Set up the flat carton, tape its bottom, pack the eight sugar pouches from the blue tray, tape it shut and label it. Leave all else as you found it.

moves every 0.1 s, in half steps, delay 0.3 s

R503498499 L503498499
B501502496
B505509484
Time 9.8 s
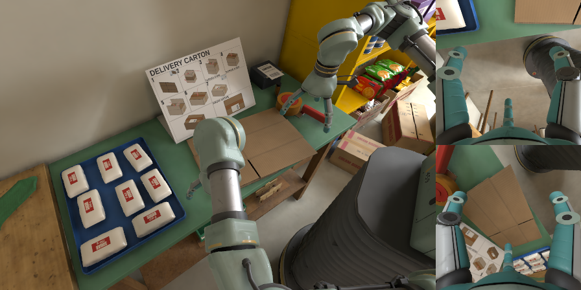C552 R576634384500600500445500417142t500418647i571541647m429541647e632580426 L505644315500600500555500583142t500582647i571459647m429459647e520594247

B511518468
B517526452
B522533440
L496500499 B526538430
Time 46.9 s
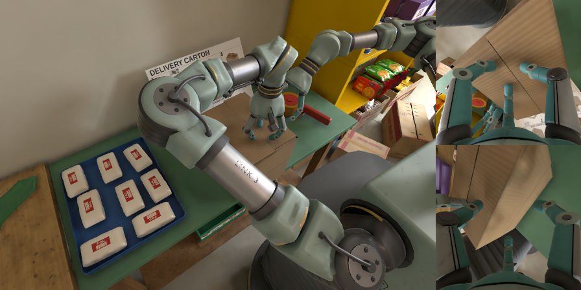C552 R553638395444575466564566539096t500444647i548528647m452528647e655589413 L536633363500600500415500448049t500531646i528484646m471484647e485569315

R613518576530490458500 Le501500503
R613520576531488456500 Lt500503501
R613522576531488456500
R613524576531488454500 Lt500504501
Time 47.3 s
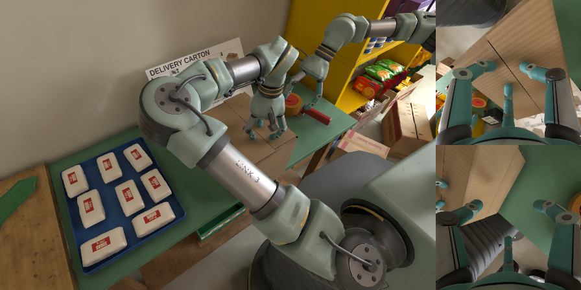C552 R573638409460588474572548550096t500444647i548528647m452528647e666582410 L536633363500600500415500448048t500531647i528484647m471484647e485569315

R610526578531490454500 Lm501498500
R605532574531490456500 Lt500505500i502496500
R593542565529490461500
R569564546521492471500 Li502496501
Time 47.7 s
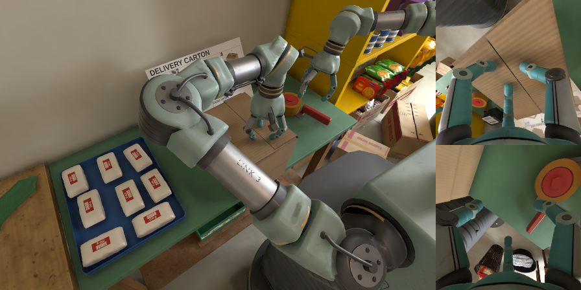C552 R589642420479597485576526559096t500444647i548528647m452528647e668577408 L536633363500600500415500448048t500531647i528484647m471484647e485568314

R542578526 Lt500504501m501497501
R520576509
R506560502 Lm500497501
hold
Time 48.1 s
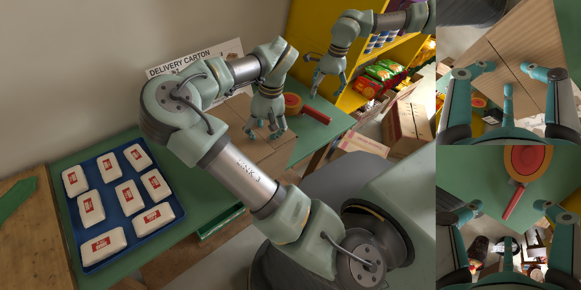C552 R603649430498600498576502565096t500444647i548528647m452528647e669574406 L536633363500600500415500448050t500533646i529483646m472484646e485568314

R501516498
hold
Lt500504502i501497502
L499508496
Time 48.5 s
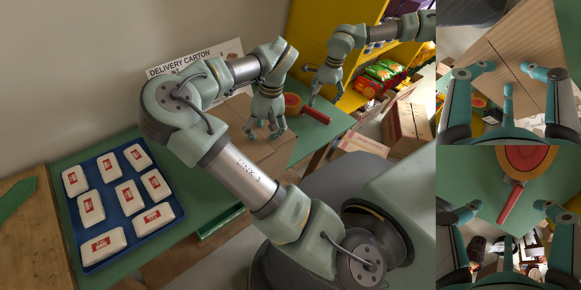C552 R605659431500600500576500565096t500444647i548528647m452528647e668579408 L536633363500600500415500448050t500533646i529483646m472484646e485568314

Lm500496501
hold
Li502497501m499498501
R497496497
R495496496
hold
Lt500503500
Lm499499500
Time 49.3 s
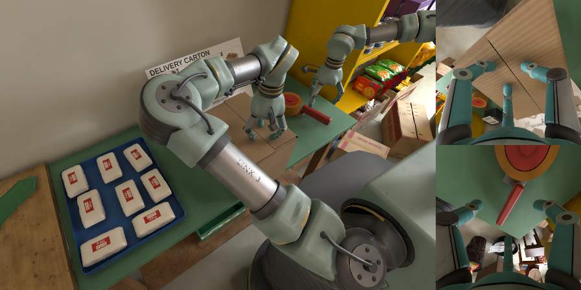C552 R605659431500600500576500565096t500444647i548528647m452528647e668579408 L536633363500600500414500448050t500533647i528484647m472483647e485568314

hold
Lm498499500
Lt500502501i503497501
R501508498500498500500t500502500i498499500m502499500
R503530499500494500500t500510499i488493499m512493499 Lm498500501
R505552498500490500500t500502500i498499500m502499500
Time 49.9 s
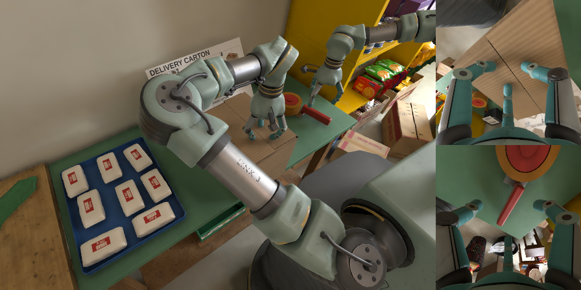C552 R604659431500600500576500565096t500444647i548528647m452528647e668579408 L536633363500600500414500448050t500534646i528484647m472483646e485568314

R505566498500490500500t500512499i486492498m514492498
R505568498t500498500i503502500m497502500e499552515
R503568499
R501564498 Lt500501501
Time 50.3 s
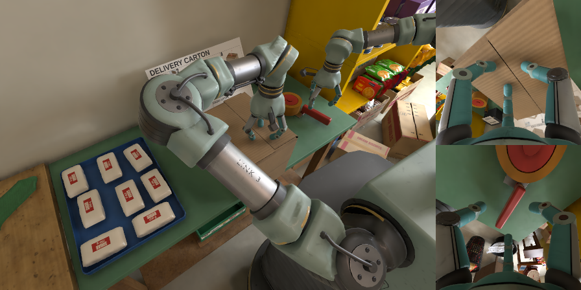C552 R605664431500600500574500568083t500449646i542524647m458524647e668581409 L536633363500600500414500448050t500534647i528484647m472483646e485568314

R499562497 Lm498500501
R499554497
R499546497 Lt500501500
R501532498 Lm498501500
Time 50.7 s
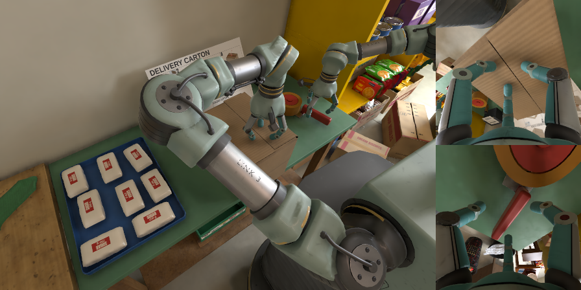C552 R605674431500600499572500569086t500448646i544525646m456525646e668588411 L536633363500600500414500448050t500534647i528484647m472483647e485568314

Li504497501
R501506498
hold
R499498497 Lm498501501
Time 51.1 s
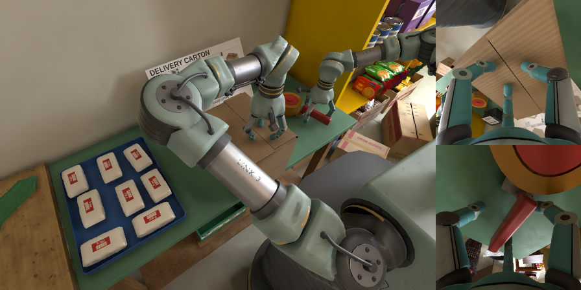C552 R605682431500600499572500569087t500448646i544526646m456526646e667593412 L536633363500600500414500448050t500534647i528484646m472483646e485568314

Lt500500501
hold
Rt500517500i498499500m496502500 Lm497501501
Rt500509504
Rt500515500
Rt500524493 Lt500499500
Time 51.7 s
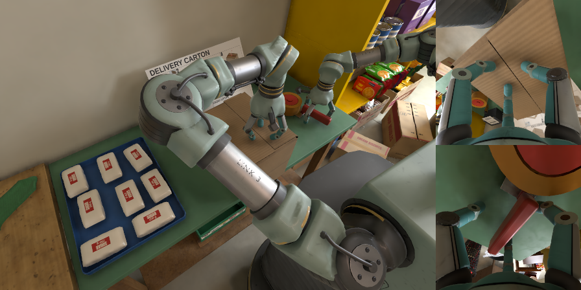C552 R605682431500600500572500569087t500448646i544526646m455526646e667594412 L536633363500600500414500448051t500534647i529483646m472483647e485568314

Rt500526491m499501500 Lm497502501
Rt500524488
Rt500520489
Rt500517490
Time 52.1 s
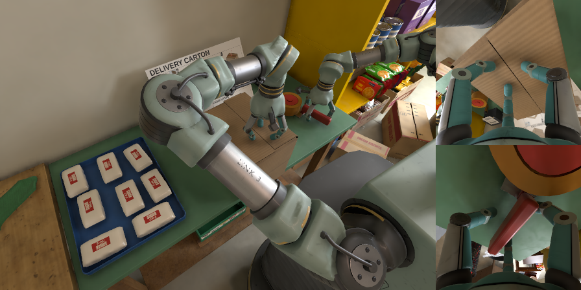C552 R605682431500600500572500569071t500475644i543525646m452528646e667594412 L536633363500600500414500448051t500533647i529483646m472483647e485568314

Rt500515491i499498500 Lt500499499
Ri499495500m500497500
Ri498492501m500492501 Li503499501
Ri497488501m500488501 L498508495498498499500i502499502
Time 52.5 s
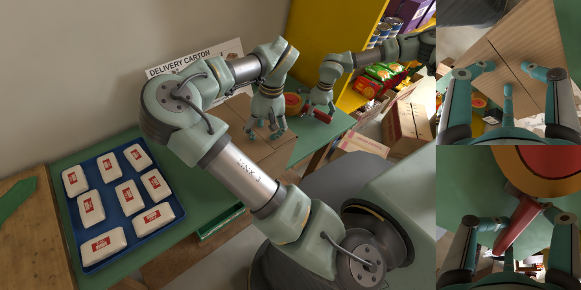C552 R605683431500600500572500569060t500495635i543527646m452531646e667594412 L536633363500600500414500448051t500534647i529483647m472483647e485568314

Ri497485500m501486501
Ri495484499m502485500
hold
R499494497 Lm498501500
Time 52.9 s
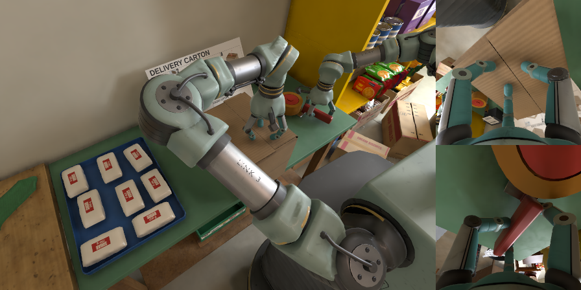C552 R605682431500600500572500569059t500496635i543527647m451531647e666594412 L536633363500600500414500448051t500534646i529483647m471484647e485568314

R499488497 Li503498501
R499482497 Lt500498501
R501474498
R501472498 L499508497
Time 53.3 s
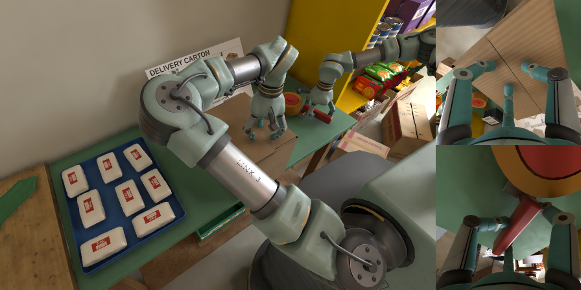C552 R605682431500600500572500569058t500495636i542526647m451529647e666594412 L536633363500600500415500448051t500533646i528483647m471484647e485568314

R501470498 Li503499500m499501500
R498474499
R498478499 Lm499500500
R498486499503500503500
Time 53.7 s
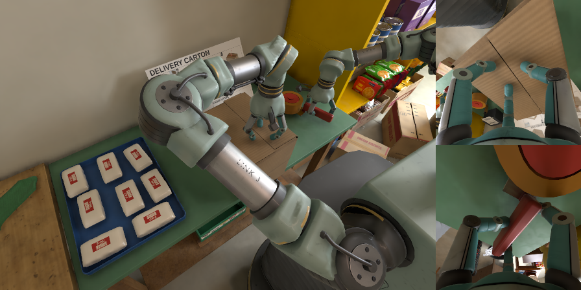C552 R605680431501600499572500569058t500495636i542526648m451528647e667592412 L536633363500600500415500448050t500533647i529483647m471484647e485568314

hold
Lt500499499i502499501m500500501
hold
hold
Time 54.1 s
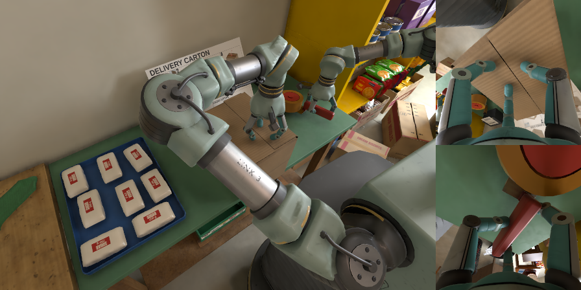C552 R605677431501600499572500569058t500495636i542525648m451527647e667591412 L536633363500600499415500448051t500533647i529483646m471484646e485568315

Li501499501
R499490496501500504500 Lm500499501
R492472493490500516500
R483452488480500527500
R476436485472500537500 Li500499501
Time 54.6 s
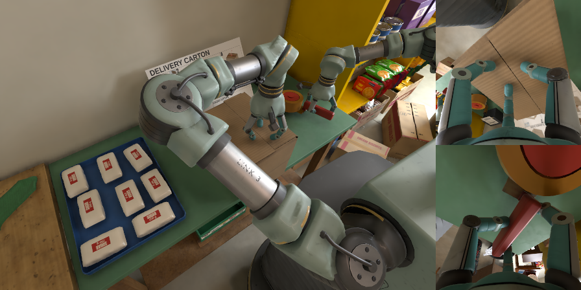C552 R605677431500600500572500569058t500495636i541525648m451527647e667591412 L536633363500600500415500448051t500533646i530483647m471484646e485568315

R474430482467500539500
R473430482466498541500 Lt500500501
R473430482466498543500 Lm500498500
R471428481466500543500 Li500499500
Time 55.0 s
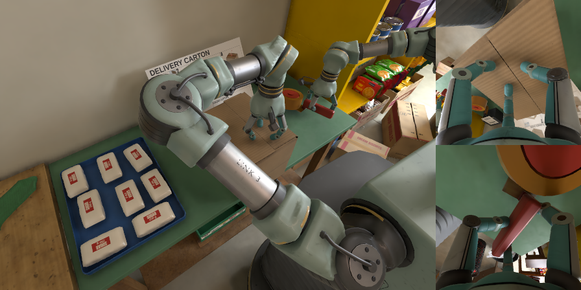C552 R603672430491599491572513569058t500495636i541525648m451527647e671591411 L536633363500600500415500448050t500533646i530483647m471484647e485568314

R467424480464502540500
R458414474463506531500i501498499m502502500 Li499499500
R448404469463510521500i503496497m503505499
R433392461461516509500i506493497m504505499
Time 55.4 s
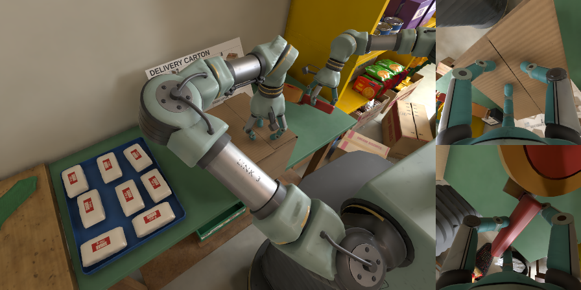C552 R598662426471592472566540564058t500495636i541526648m450526647e676594410 L536633363500600500415500448050t500533647i529483647m471484647e485568314

R424382456461518503500i505490498m503501499e443466511
R421376455458522500500i500487499m501495500 Lt500501500
R421374455458522498500i494484499m498490500 Lm500498501
R419374452456522497500 Li498500500
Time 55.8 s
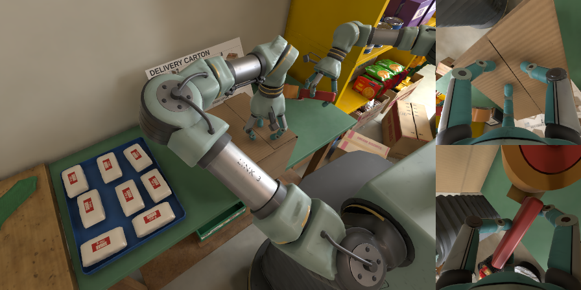C552 R591648422458580456562560550059t500499633i543533646m453533646e675595410 L536633363500600500415500448050t500533647i529483647m471484646e485568315

R419376452456522497500i491501502m498500501 Lt500501500
R419378452457522495500t500503498i493509503
R419380452455522495500i499508502e438468501 Lm501498501
R421384455458520493500t500501499i501502500
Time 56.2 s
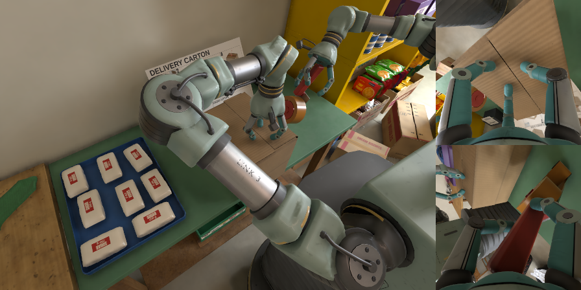C552 R578629415453569445567568528056t500505628i545517645m452525646e667589411 L536633363500600500415500448051t500533647i529483647m471484646e485568315

R443416465470514496500 Lt500501500
R467452480482508498500i502499500
Lt500502501
R499494497497502501500 Lt500502501
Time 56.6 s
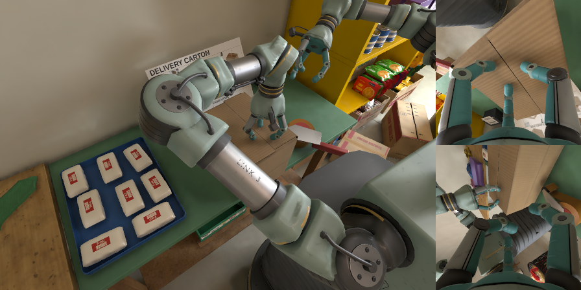C552 R566610408448557436571570504059t500508626i540525647m451528647e658584411 L536633363500600500415500448050t500533646i529483647m471484647e485568315

Lm501498501
hold
Li498500501m500497501
L499498497500500500500
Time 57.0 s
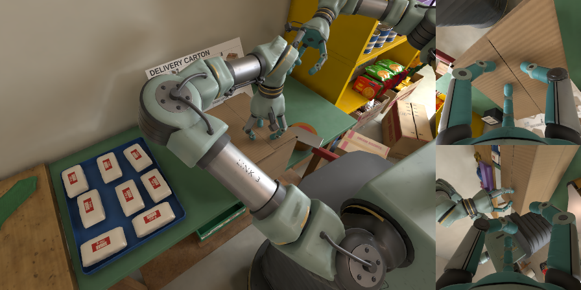C552 R561604405447552433572569496060t500508626i542524647m451528647e655582411 L536633363500600500415500447050t500533646i529483647m471484647e485568315

hold
Li499501500m500497500
hold
Lm500499500
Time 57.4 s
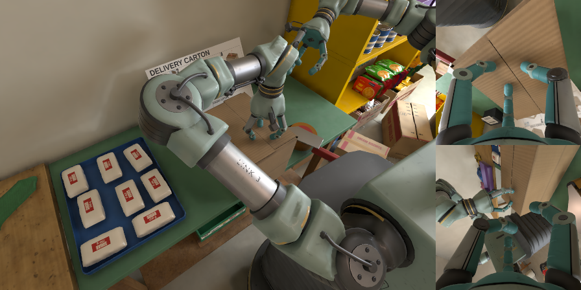C552 R562604405446552433572569496060t500508626i542524647m451528647e655582411 L536633363500600500415500447050t500533646i528483647m472484647e485568314

hold
R499498496501500498500t500489509i489494500m513493501 Li500500499m500501500
R510506489497512484500t500453521i494497500m513493500
R523518478493528466500t500456518i497498500m509495500
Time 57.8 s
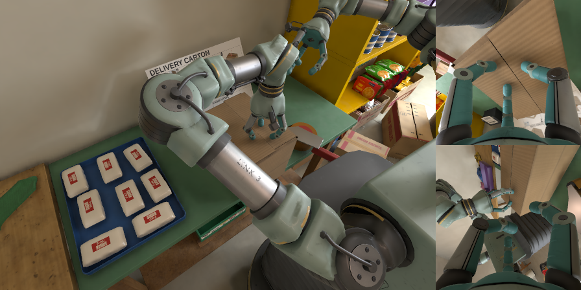C552 R562605405446552433572569496060t500508626i542524647m451528647e655582411 L536633363500600500415500447050t500534647i528484647m472481647e485567314

R536528470490542450500t500471508m503498499 Li501499500m499501500
R541534464489548441500t500486501 Lm499502500
R543536464488550438500t500493500 Lt500500501
R543538464489550436500t500495500 Lm499502500
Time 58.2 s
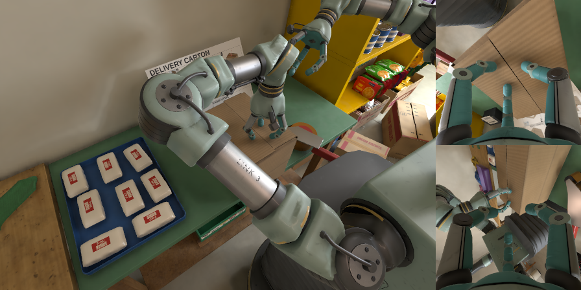C552 R563606404447556436578562489063t500467646i536521647m462522647e657581411 L536633363500600500415500447050t500534647i528484646m472482647e486567314

R543538464487552436500 Lt500499500
R541536464487552434500e508444473 L499504497t500499500m499502500
R541536464487552436500e499442472 Li501500501
R540536465489552435500e489442473 Lt500498500
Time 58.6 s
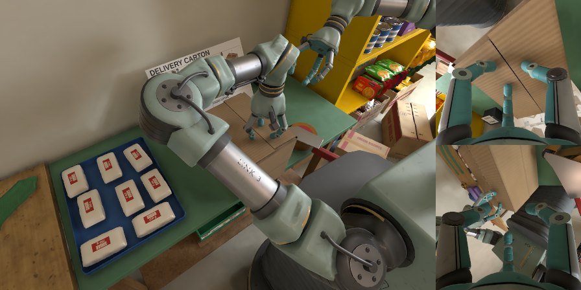C552 R570613399452569446587533464069t500457647i537521647m463521647e665575407 L536633363500600500415500447051t500534647i528484646m472483647e486567314

R540538465489550436500e483448475
R540538465489552436500e476454479 Lt500498499
R543538464494556440500e487468483 Lt500498499m500499500
R543538464500560447500e500480487 Lt500498499
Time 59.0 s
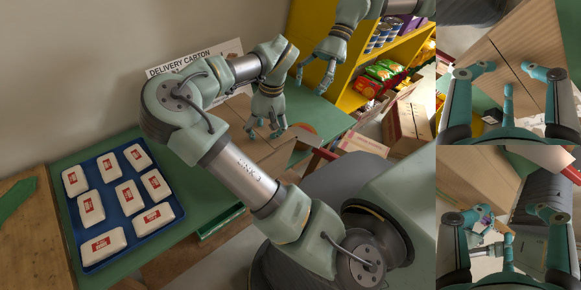C552 R577619394464581453579501439070t500457647i537521647m463521647e666566403 L536633363500600500415500447051t500534647i528484646m471484646e486567315

R544538465507564451500e512488490
R544538465511568457500e513486488
R543538464515570459500e508484488 Lt500498500
R543538462517570459500e498480487 Li502500501
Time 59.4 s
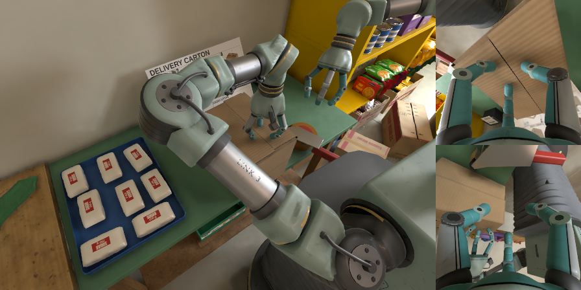C552 R584626389477589460554477419070t500457647i537521647m463521647e665560400 L536633363500600500415500447050t500533646i528483647m471484646e486567315

R541538462517570459500e488482492
R541538464515570459500e476476489
R541538464515570459500e468484495 Li502499500
R542540466515572459500e459484496
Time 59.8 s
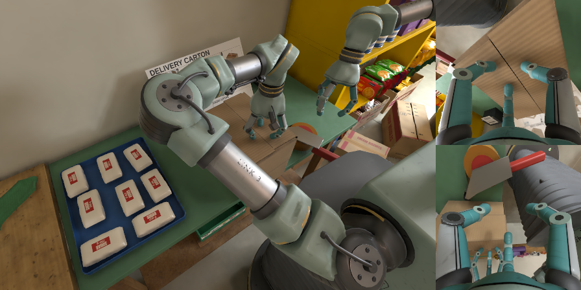C552 R591632384485595474516476404070t500457647i537521647m463521647e667558398 L536633363500600500415500447050t500533647i528484647m471484646e486567315

R540542465517570459500e446482496
R539546467517570459500e438488501
R532562471514558467500e438512518
R525582477509544474500e441538534 Li502500501
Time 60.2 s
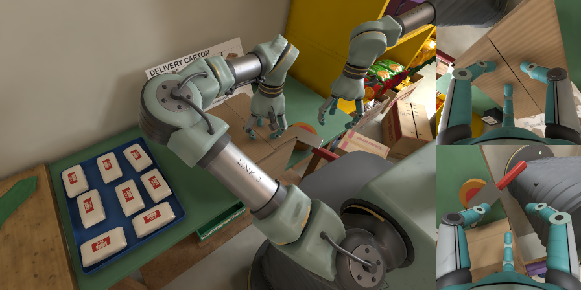C552 R597638380499599485475485404070t500457647i537521647m463521647e664554396 L536633363500600500415500447050t500533647i528483646m471484646e486567315

R515598486e450568550 Lm501500501
R509604493503512492500e457582555
R506590496 Lm501500500
R503568497
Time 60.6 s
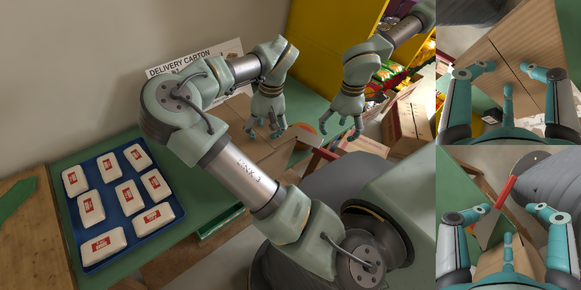C552 R603651376514599490445499417070t500457647i537521647m463521647e653557399 L536633363500600500415500447050t500532647i528483646m471483647e486567315

R501540496
Lt500499500
Lt500500499m499500500
Lt500500499
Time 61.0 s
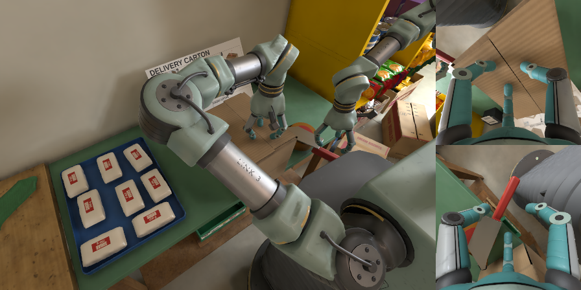C552 R603662375515598490443500418070t500457647i537521647m463521647e649566405 L536633363500600500415500447050t500532647i529484647m472484647e486567315

Lt500500501
Lt500500501
hold
Rt500502500i498499499m502499500
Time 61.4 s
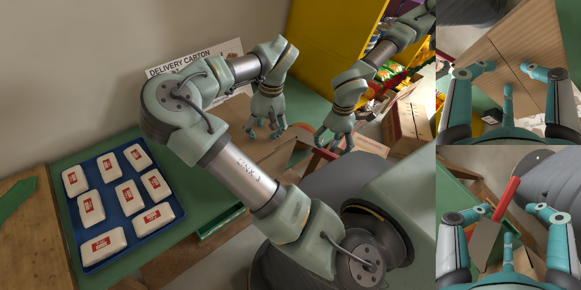C552 R603664375515598490443500418070t500457647i537521647m463521647e648567406 L536633363500600500415500447050t500533646i529484647m472484647e486567315

R504514499t500504499i494497498m505497499e503522510
R506534500500498500500t500502500i498499500m501500500e503548522
R510550501t500505499i494497499m506497499
R508556501t500500501i501501501m500500501e499564527
R506552500e498558523 Lt500501500
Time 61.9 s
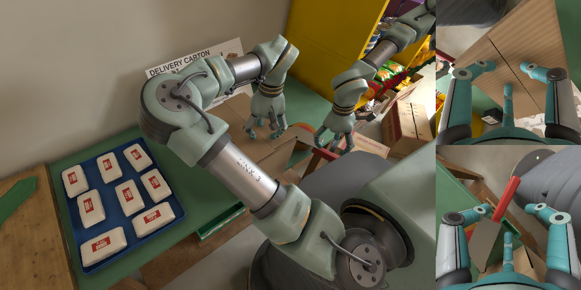C552 R603664375515598490443500418065t500459646i535520646m465520646e648568406 L536633363500600500415500447050t500533647i529484647m471484647e486567315

R505548498e499558521 Li501499500
R503542497m499501500e498550518
R501538498
R501528498i501500500
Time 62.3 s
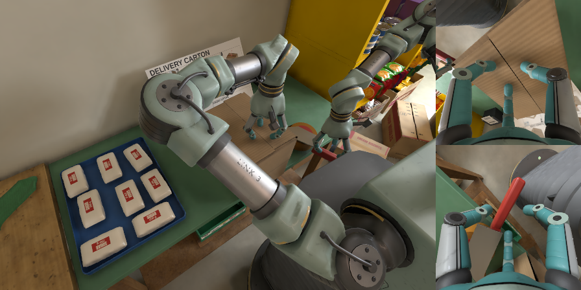C552 R605673376515598490444500417062t500460647i533519647m466519647e648577410 L536633363500600500415500447050t500533647i529484647m471484647e486567315

hold
hold
hold
Li500499501m500499500
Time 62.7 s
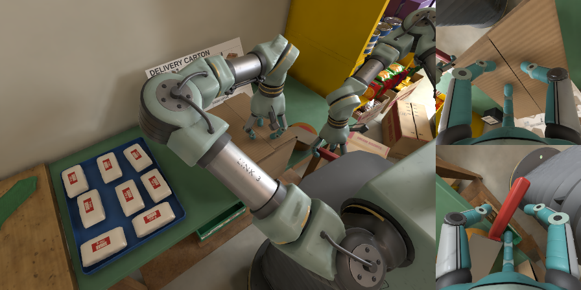C552 R605679375515598490444500417064t500460647i534520647m466520647e647584412 L536633363500600500415500447050t500533646i529484646m471484647e486567315

Lt500501501
Rt500503500i497499500m502498500
Rt500506500i495497500m505497500
Rt500506500 Li500498500
Rt500506500i495497500m505497500
Rt500506500i495497500m505497500
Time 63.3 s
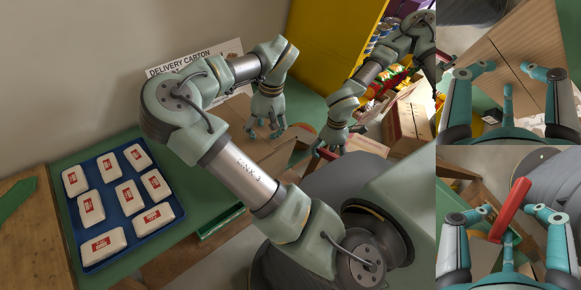C552 R605680375515598490444500417061t500461647i533519647m466519647e647584412 L536633363500600500415500447050t500533647i529484647m471483647e486567315

Rt500506500i495497500m505497500 Lm500501500
Rt500506500i495497500m505497500
Rt500506500i495497500m505497500
Rt500506500i495497500m505497500
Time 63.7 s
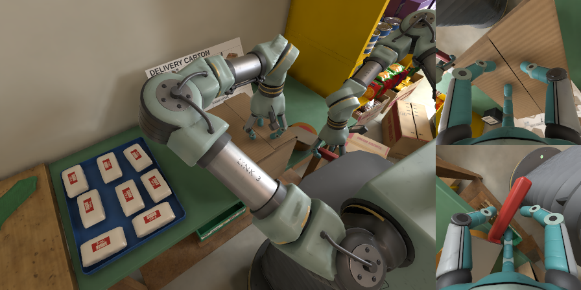C552 R605680375515598490444500417046t500470647i527515647m473516647e647584412 L536633363500600500415500447050t500533647i529484646m471483646e486567315

Rt500506500i495497500m505497500
Rt500501500i495497500m505497500
Ri495497499m500500499
Ri494496499 Li500498501
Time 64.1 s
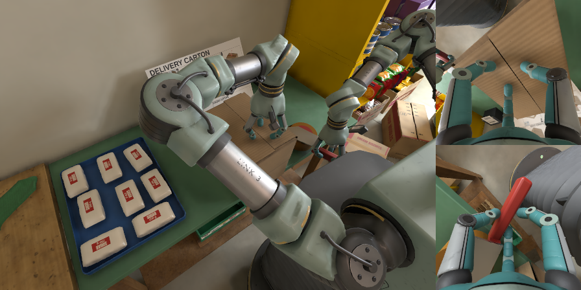C552 R605680375515598490444500417033t500476647i522512647m478512647e647584412 L536633363500600500415500448050t500533647i529484646m471483646e486567315

Rt500505498i496497498m504497498
Rt500515494i486491493m516491493
Rt500523489i477485485m525485486
Rt500526487i473483481m527483482
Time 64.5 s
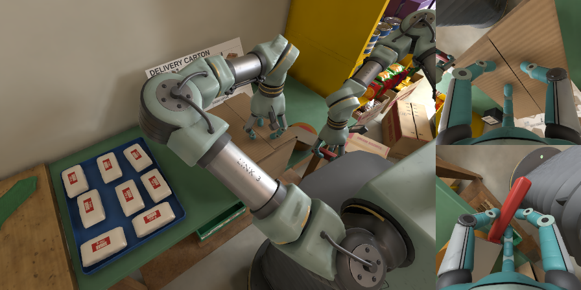C552 R605680375515598490444500417030t500476648i518511647m479512646e647584412 L536633363500600500415500448050t500533647i529484647m471484646e486567315

Rt500526486i480483484m519484486 Lt500502500
Ri487483488m512484490
Rt500525487i488483489m511483490
hold
